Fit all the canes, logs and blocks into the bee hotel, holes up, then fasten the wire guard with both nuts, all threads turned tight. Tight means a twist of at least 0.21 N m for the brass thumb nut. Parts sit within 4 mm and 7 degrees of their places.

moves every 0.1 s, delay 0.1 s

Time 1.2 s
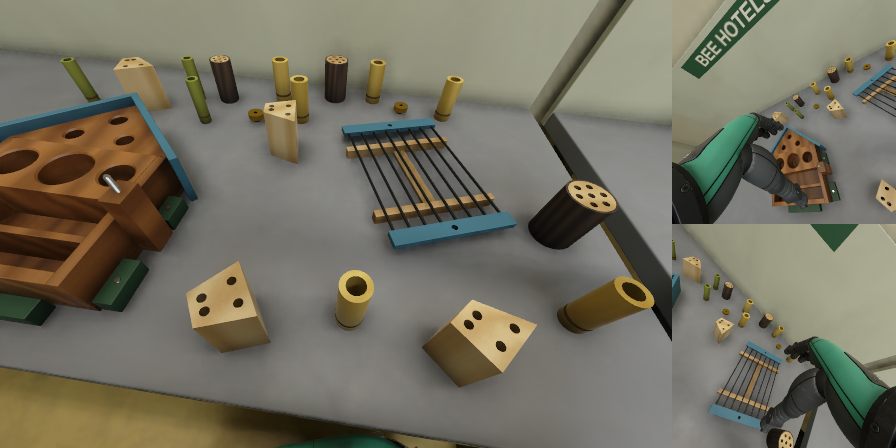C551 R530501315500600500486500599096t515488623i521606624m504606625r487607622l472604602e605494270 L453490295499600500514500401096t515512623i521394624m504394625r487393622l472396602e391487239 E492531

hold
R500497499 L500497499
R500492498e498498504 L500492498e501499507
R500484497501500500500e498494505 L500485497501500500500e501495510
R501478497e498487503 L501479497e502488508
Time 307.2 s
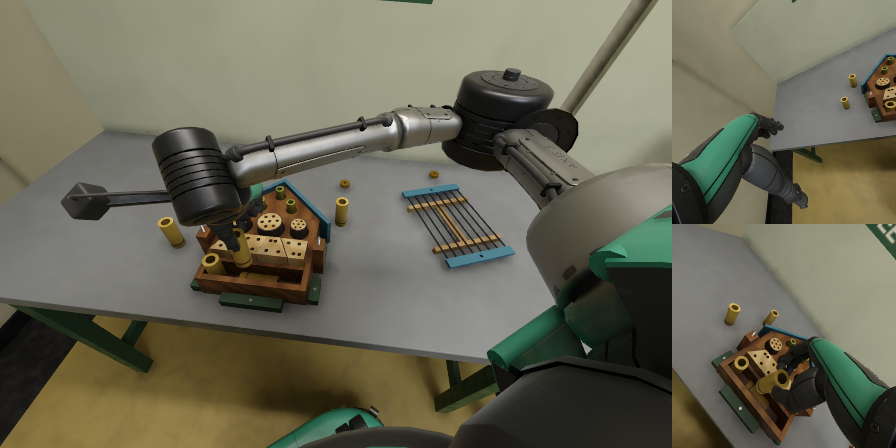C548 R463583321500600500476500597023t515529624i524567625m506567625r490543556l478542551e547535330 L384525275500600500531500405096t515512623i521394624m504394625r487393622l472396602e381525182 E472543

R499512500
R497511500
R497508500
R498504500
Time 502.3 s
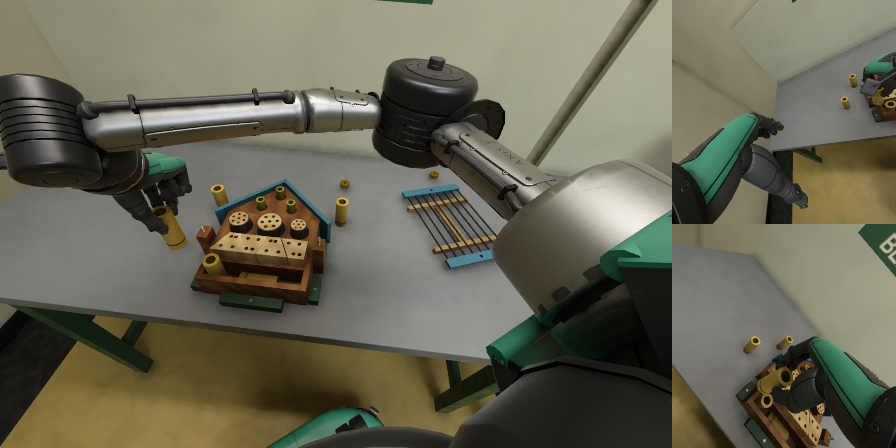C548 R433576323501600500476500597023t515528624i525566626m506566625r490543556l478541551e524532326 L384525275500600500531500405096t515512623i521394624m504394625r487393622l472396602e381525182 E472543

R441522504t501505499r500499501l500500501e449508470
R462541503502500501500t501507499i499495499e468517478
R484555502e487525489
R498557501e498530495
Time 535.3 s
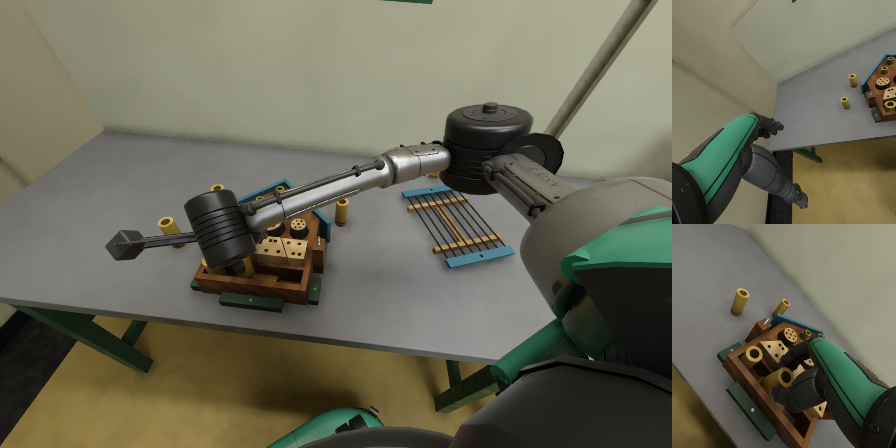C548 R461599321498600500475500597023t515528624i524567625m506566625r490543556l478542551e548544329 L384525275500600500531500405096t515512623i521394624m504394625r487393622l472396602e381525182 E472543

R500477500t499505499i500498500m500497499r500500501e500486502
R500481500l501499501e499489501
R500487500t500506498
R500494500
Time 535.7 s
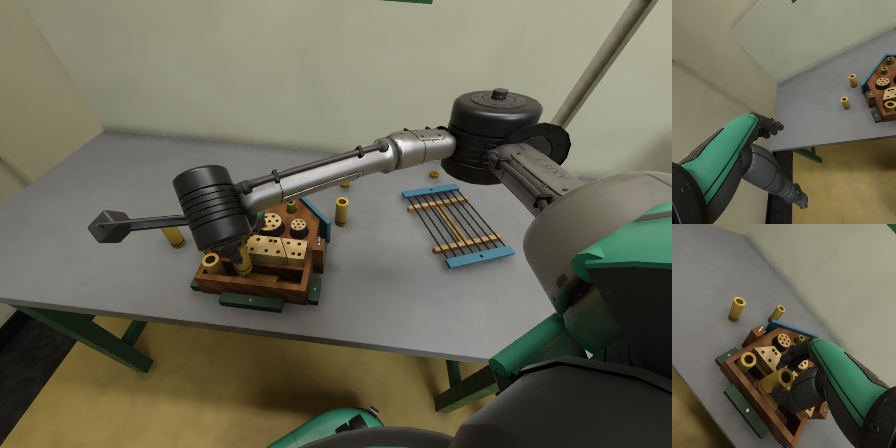C548 R461591321498600500475499597024t515528624i524567625m506566625r490543557l478542551e548540330 L384525275500600500531500405096t515512623i521394624m504394625r487393622l472396602e381525182 E472543

R500497500
R500498500
Rt500508499i499497499m500495499
Rt500509499i499496499
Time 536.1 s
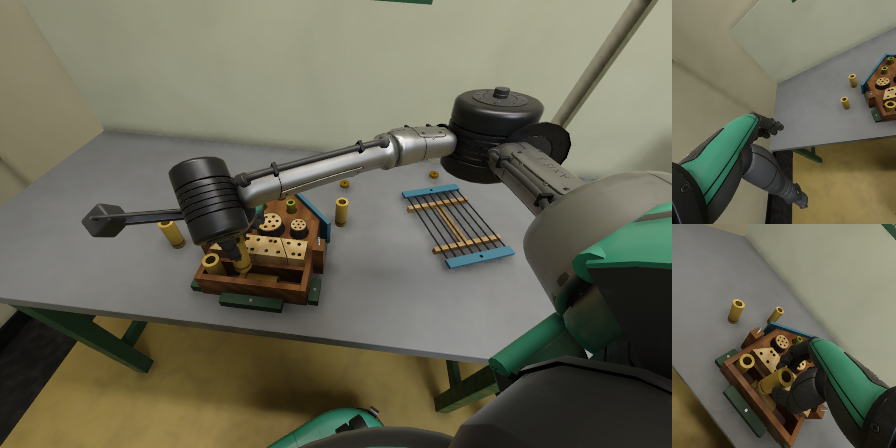C548 R461590321498600500475500597024t515528624i524567625m506566625r490543557l479541552e548540330 L384525275500600500531500405096t515512623i521394624m504394625r487393622l472396602e381525182 E472543

Rm500495498r500500499l500501499
Rt501508498
Rt500506498i500497499m501496498
R500498500t500504499i500499499m501498499r500500501l501499501
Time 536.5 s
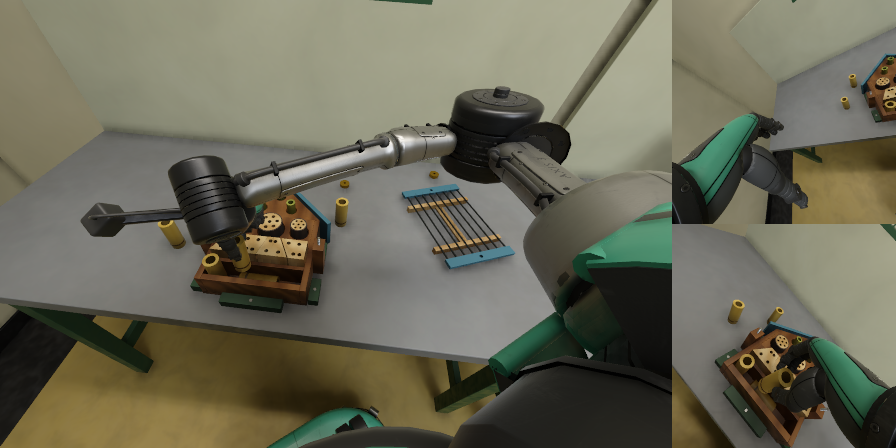C548 R461590321498600500475499597023t515528625i524567625m506566625r490543557l478542551e548540330 L384525275500600500531500405096t515512623i521394624m504394625r487393622l472396602e381525182 E472543

R500492500t500504499r500499502l501499502
R498483500t500506499i499498500m500497499
R486472500t501508499i499497500m500496499
R470466501t501509498i499496500m499495499r500501499l500500499
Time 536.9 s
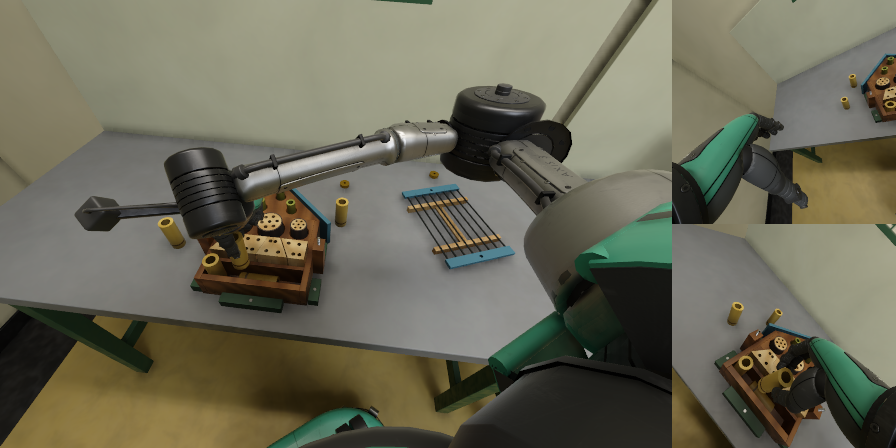C548 R461586321498600500475499597024t515528624i524567625m507567625r490542558l479541553e548539330 L384525275500600500531500405096t515512623i521394624m504394625r487393622l472396602e381525182 E472543

R451473503r500501498l500501499e454484496
R438487504t500507498
R432496504t500506499i500497499m500496499
R431501504501500499500t500505499r500500501
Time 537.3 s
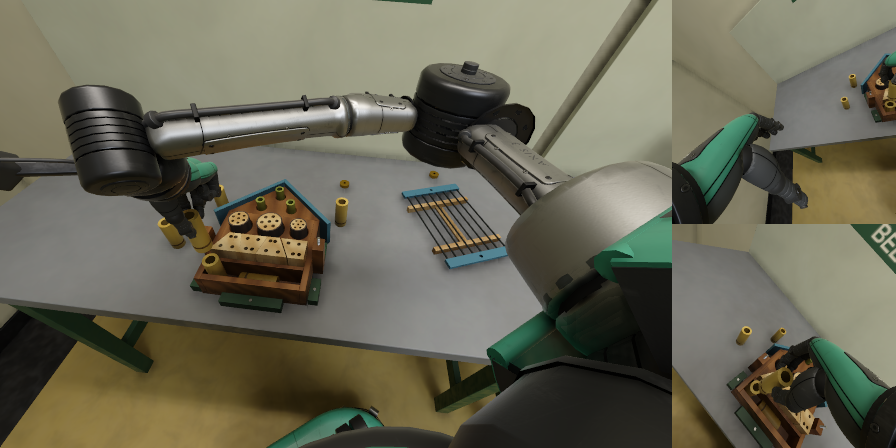C548 R444576322498600500475500597024t515528624i523567626m506566626r490543557l478542552e531533328 L384525275500600500531500405096t515512623i521394624m504394625r487393622l472396602e381525182 E472543

R434510504i500498499m500497499l500499501
R441522503502500499500t500504499m500498499r500499502e449504470
R461540502i500499500l501499502e466513477
R483554502502501500500r500499502e484522486
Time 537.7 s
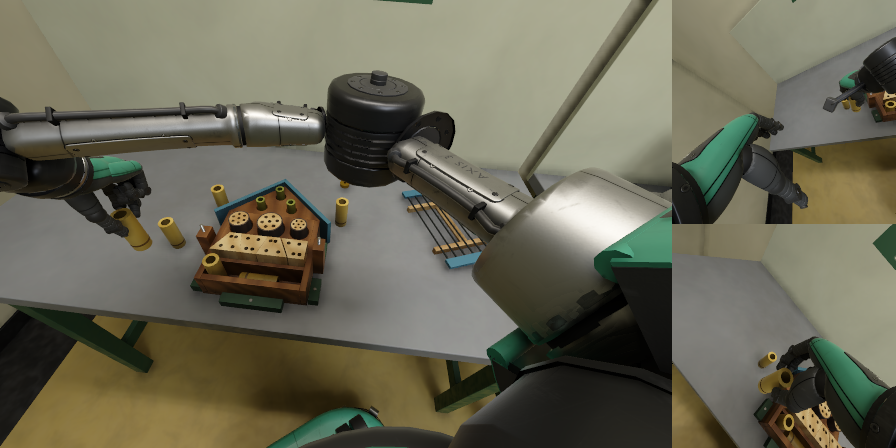C548 R417580324501600500475500597024t515527625i524567625m506566626r490542558l478541553e507534317 L384525275500600500531500405096t515512623i521394624m504394625r487393622l472396602e381525182 E472543

R497556502t501506499i499498500m500497499e496529493
R501547501i499497499r499500500e501531495
R501531500t501507499m500496499l500500499e502524496
R501518499
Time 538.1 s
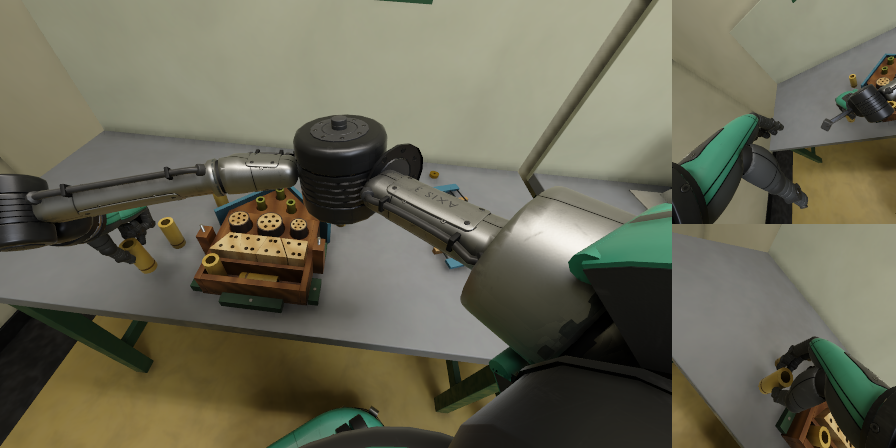C548 R413600324501600502476499597024t515528625i523567625m506566626r490541560l479540554e503544313 L384525275500600500531500405096t515512623i521394624m504394625r487393622l472396602e381525182 E472543

R500507500r500500499
R500505500t500506499
R500502500t500505499m500497499
Rt500504499i500498500r500500501l501500501
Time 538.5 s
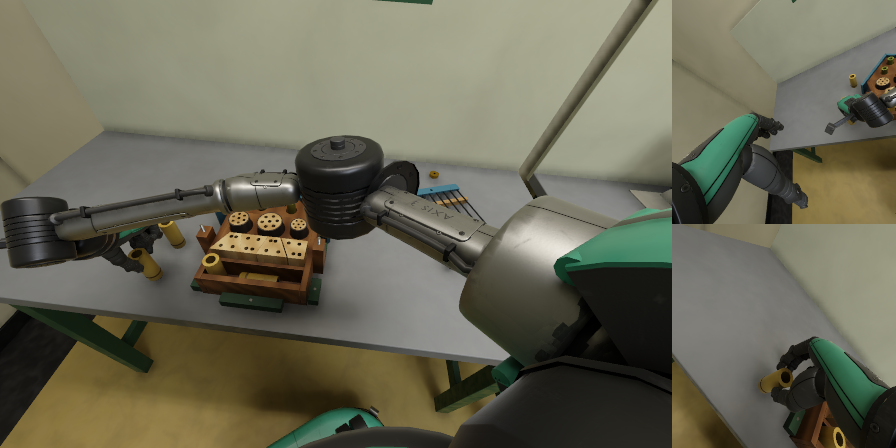C548 R413605324501600502476498597024t515528625i523567625m506566626r490541559l478540553e503548312 L384525275500600500531500405096t515512623i521394624m504394625r487393622l472396602e381525182 E472543

Rm500498499
Rt500504499i500499500r500500502l500500502
Rr500500502
Rt500503499l500499502
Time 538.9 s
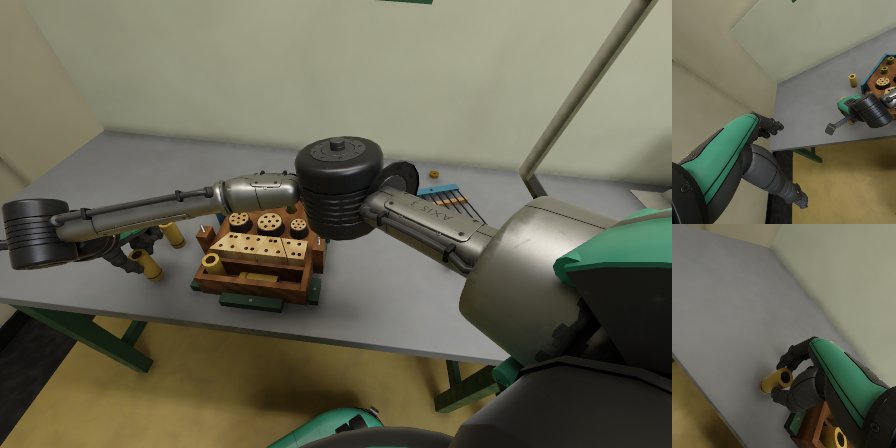C548 R413606324501600502476498597024t515527625i524567625m506566625r490541560l479540554e503548312 L384525275500600500531500405096t515512623i521394624m504394625r487393622l472396602e381525182 E472543

Rt500504499
R501502501499500501500t500505498i500498499l501500500
R501504501498500502500t500507498i500497499m500496499r500500499
R501505501t500508498r500500498l501501498
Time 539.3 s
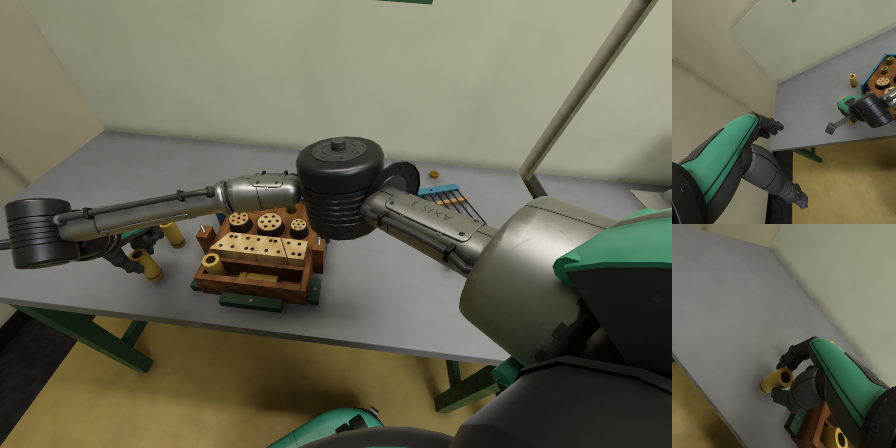C548 R413606324500600501476499597024t515528624i524567625m506566625r490541561l479540556e503548312 L384525275500600500531500405096t515512623i521394624m504394625r487393622l472396602e381525182 E472543

R501504500499500501500t500511498i499495499m500494498r500500497l500501498
R501503500t501514497i499494499m500493498l500501498
Rt501513497r500501497l500501498
R500500500t501511497l500501498
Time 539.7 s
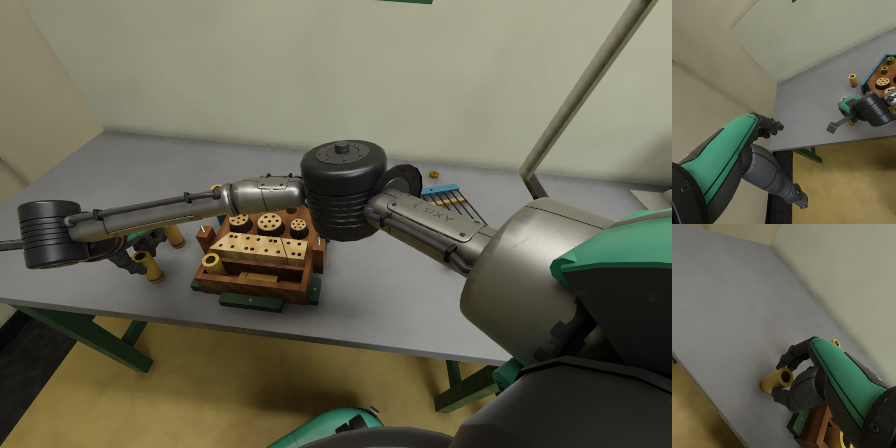C548 R413608324499600500476500597023t515529624i524567625m506566626r490542559l478541553e504549313 L384525275500600500531500405096t515512623i521394624m504394625r487393622l472396602e381525182 E472543

R500500500t501509498i499495499m500494498r500501498l500501498
Rt500507498i499496499m500495498
Rt500506498i499497499m500496498
Rt500504499i500498499m500497499l500499501
Rt500502500i500499500m500499500l500500501
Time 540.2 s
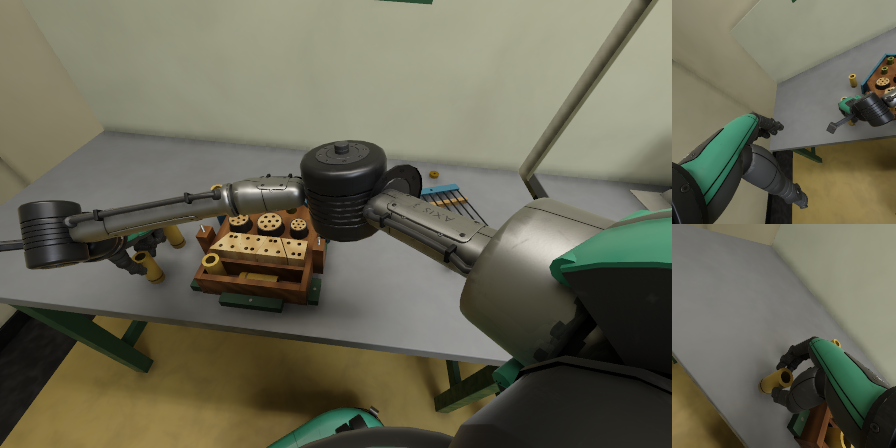C548 R413608325499600500476500597024t515527624i523567625m506566625r490543556l478542551e504549313 L384525275500600500531500405096t515512623i521394624m504394625r487393622l472396602e381525182 E472543

Rt500501500i500501500m500501500l500501500
Rt500499500i500502500m500502500l500501500
Ri500502500m500502500
Rt500498500i500503500m500503500
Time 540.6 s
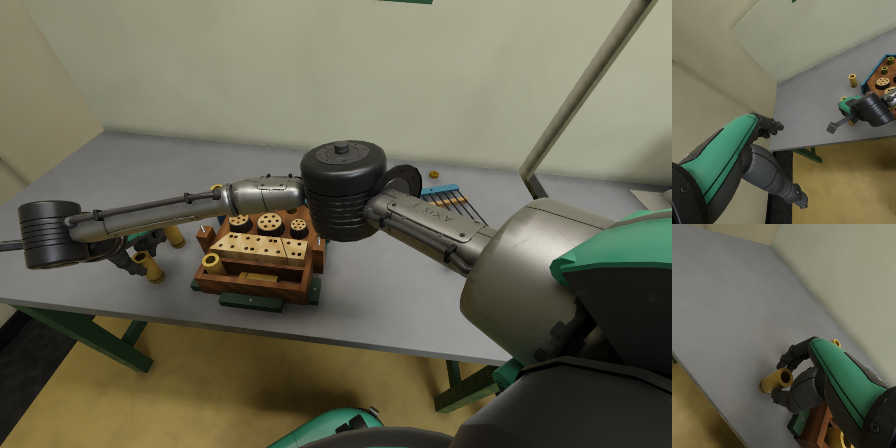C548 R413608324499600500476500597027t515526625i524569625m506568626r490543556l478542552e504549313 L384525275500600500531500405096t515512623i521394624m504394625r487393622l472396602e381525182 E472543

Rt500494500i500506500m500506500r500499502l500499501
Rt500489500i500511500m500510500r500500503l501497503
Rt500489500m500510500r500499503l501498503
Ri500505500r500497504l501497504
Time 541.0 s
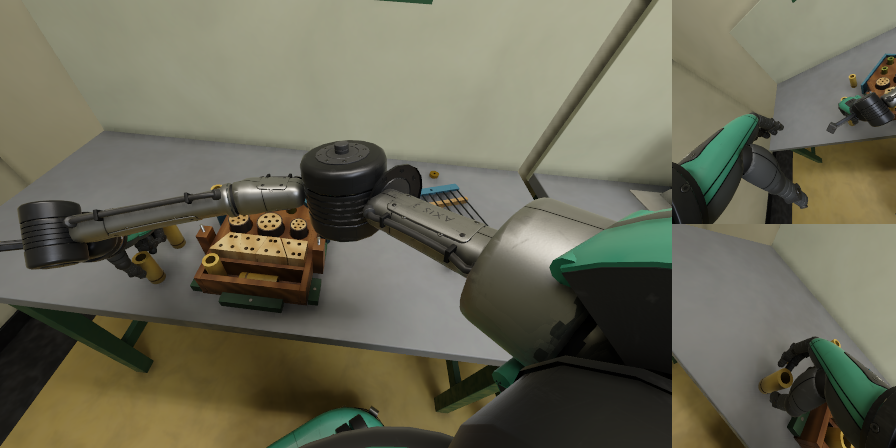C548 R413608324499600500476500597043t515519625i524577625m506576626r490542559l478540554e504549313 L384525275500600500531500405096t515512623i521394624m504394625r487393622l472396602e381525182 E472543

Rr500497504l501498503
Rl501499503
Rr500500502
Rr500500502
Rl500500501
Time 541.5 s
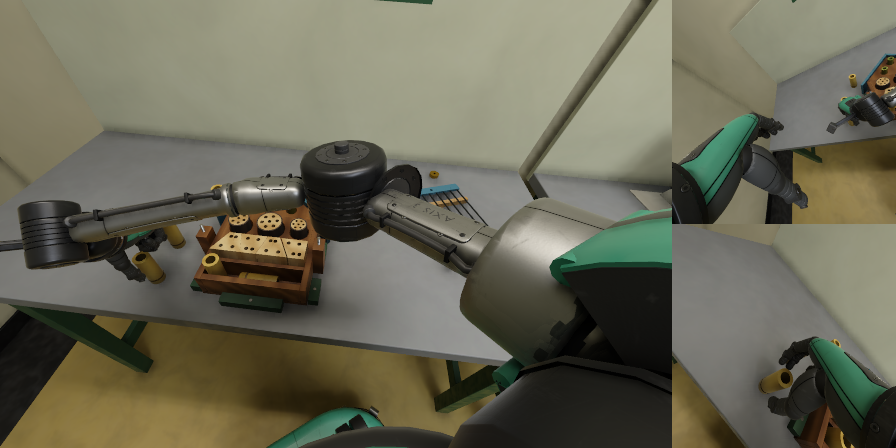C548 R413608324499600500476500597052t515513624i524580625m506580626r490539564l479538558e504549313 L384525275500600500531500405096t515512623i521394624m504394625r487393622l472396602e381525182 E472543

Rr500500502
Rr500501501l500501501
R500499500r500501501l500501501
R500493500
R500483500
R501469500
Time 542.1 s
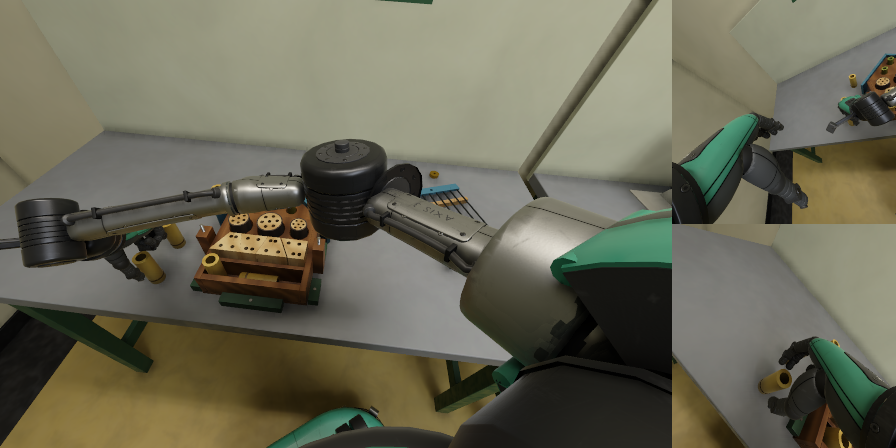C548 R413606324499600500476500597052t515513624i524580625m506580626r490540566l479539559e504549313 L384525275500600500531500405096t515512623i521394624m504394625r487393622l472396602e381525182 E472543

R501458500
R500456500500500499500e499478504
R500461500e498479502
R500472499
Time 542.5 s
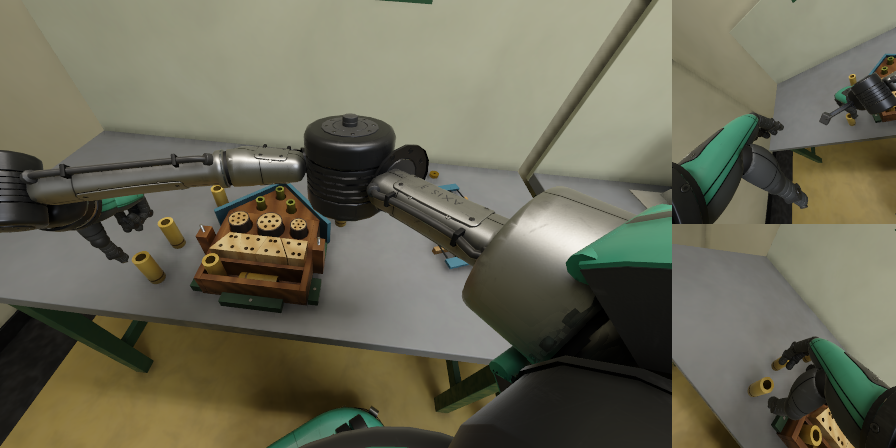C548 R413591325499600500476500597052t515513624i524580625m506580626r490540566l479539559e504542315 L384525275500600500531500405096t515512623i521394624m504394625r487393622l472396602e381525182 E472543

R500483499
R500493499
hold
hold
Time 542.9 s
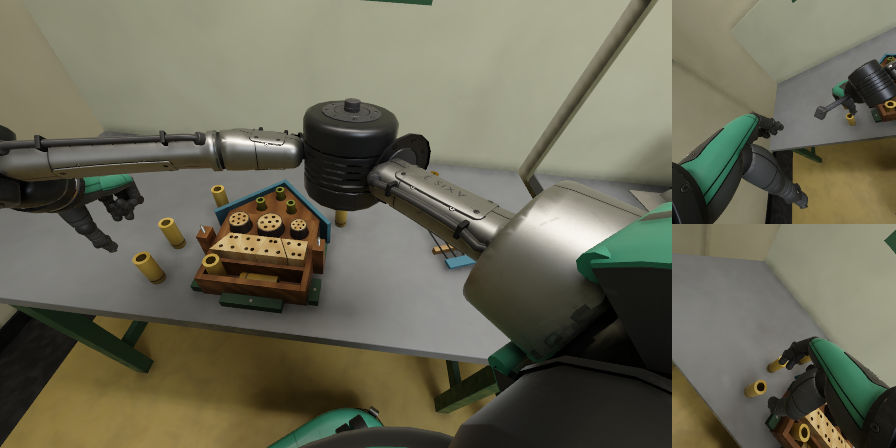C547 R413585324499600500476500597052t515513624i524580625m506580626r490540566l479539559e504539315 L384525275500600500531500405096t515512623i521394624m504394625r487393622l472396602e381525182 E472543

hold
R500506500t501501500m500499499
R499514500500500499500t501506499i500498500m500497499r500500499l500500499
R499524500t500502500m500497500r500500501l501500500
R499528500t500502500i500499500m500499500r500500501
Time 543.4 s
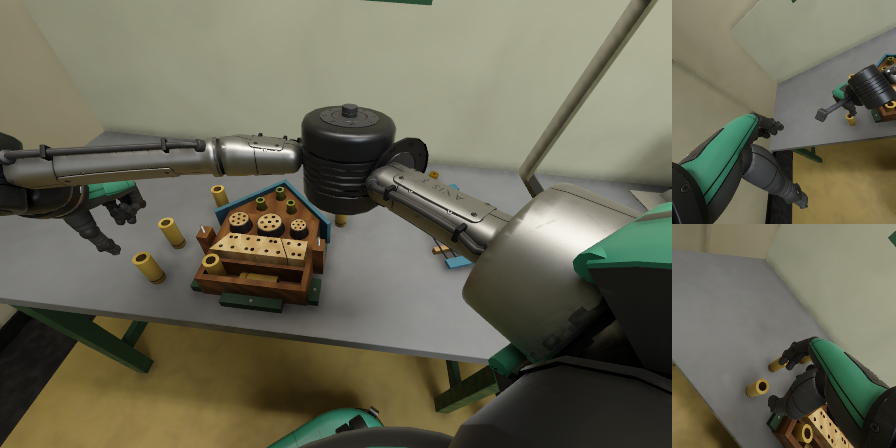C547 R413588324500600500476500597047t515516624i524579625m506579625r490540565l478539559e504540314 L384525275500600500531500405096t515512623i521394624m504394625r487393622l472396602e381525182 E472543

R500523500500499500500t500506500i500497500m500497500r500500499l500500499
R500514500t500501500i500499500m500499500r499500500l500500501
R500507500t500504500i500497500m500497500r500500499l500500499
Rt500498500i500499500m500500501r500500501l500500501
